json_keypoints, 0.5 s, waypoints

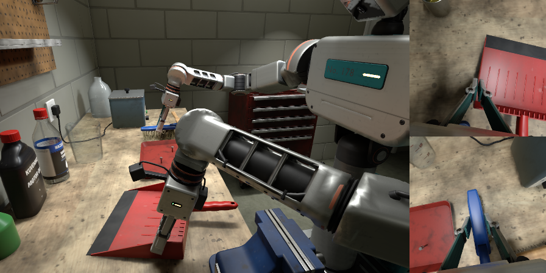R 645 -520 58, 38 -1 -93, 0 -100 1, 35. L 672 182 42, 33 -8 -94, -25 -97 0, 2. Camera 659 577 440, -20 -91 -37, -98 21 0
{"right": {"points": [599.7, -519.2, 169.6, 644.7, -492.1, 58.2, 644.8, -547.5, 58.6]}, "left": {"points": [632.3, 191.8, 154.5, 669.0, 170.9, 41.7, 674.6, 192.5, 41.7]}}

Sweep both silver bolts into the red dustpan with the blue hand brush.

{"right": {"points": [601.6, -512.3, 217.8, 645.7, -499.4, 106.5, 647.4, -519.3, 106.7]}, "left": {"points": [624.5, 177.4, 196.0, 660.5, 157.6, 82.9, 665.2, 177.0, 82.7]}}
